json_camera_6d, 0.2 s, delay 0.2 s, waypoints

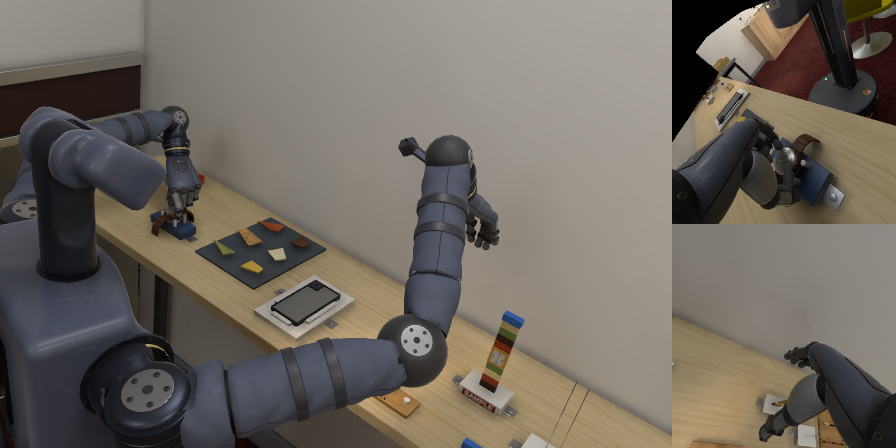R 211 38 1162, -16 86 49, 76 -20 61, 96, tips 15 -12 123, 21 106 124, 4 106 125, -13 107 122, -28 104 102. L -390 -26 1566, -16 86 49, -42 -51 75, 21, tips 18 -21 107, 17 -71 108, 6 -45 63, -10 -43 56, -22 -42 51. Camera 855, 16 -86 -49
{"right": {"position": [0.211, 0.038, 1.162], "rotation": [-0.624, -0.476, 0.620, 0.764, -0.205, 0.612], "gripper": 0.096, "thumb": [0.015, -0.012, 0.123], "index": [0.021, 0.106, 0.124], "middle": [0.004, 0.106, 0.125], "ring": [-0.013, 0.107, 0.122], "little": [-0.028, 0.104, 0.102]}, "left": {"position": [-0.390, -0.026, 1.566], "rotation": [-0.892, 0.088, -0.443, -0.423, -0.507, 0.751], "gripper": 0.021, "thumb": [0.018, -0.021, 0.107], "index": [0.017, -0.071, 0.108], "middle": [0.006, -0.045, 0.063], "ring": [-0.010, -0.043, 0.056], "little": [-0.022, -0.042, 0.051]}}

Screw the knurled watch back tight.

{"right": {"position": [0.212, 0.038, 1.163], "rotation": [-0.624, -0.476, 0.619, 0.764, -0.205, 0.612], "gripper": 0.096, "thumb": [0.015, -0.012, 0.123], "index": [0.021, 0.106, 0.124], "middle": [0.004, 0.106, 0.125], "ring": [-0.013, 0.107, 0.122], "little": [-0.028, 0.104, 0.102]}, "left": {"position": [-0.390, -0.026, 1.567], "rotation": [-0.891, 0.089, -0.445, -0.425, -0.508, 0.749], "gripper": 0.023, "thumb": [0.018, -0.020, 0.107], "index": [0.017, -0.072, 0.108], "middle": [0.006, -0.044, 0.063], "ring": [-0.010, -0.043, 0.056], "little": [-0.021, -0.042, 0.051]}}
